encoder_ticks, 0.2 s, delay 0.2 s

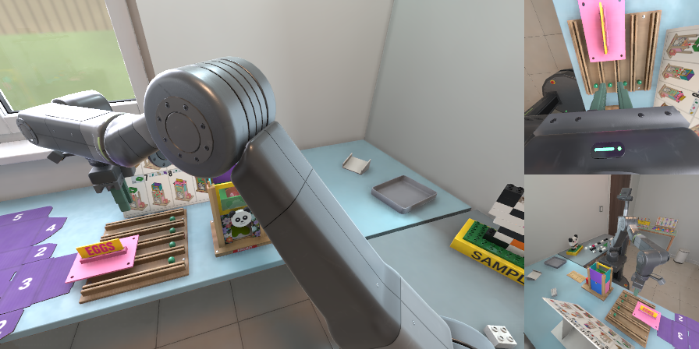R joints -48 50 41 0 88 -42, 553 443 942, 0 0 -100, 100 -1 0, 19. Torso joints 330. Base. Camera 21 242 1303, 81 -22 -54, -29 -96 -3
1507,2618,2516,2050,3054,1571,19,330,0,0,2048

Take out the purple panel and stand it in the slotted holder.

1580,2522,2610,2048,3060,1498,19,330,0,0,2048
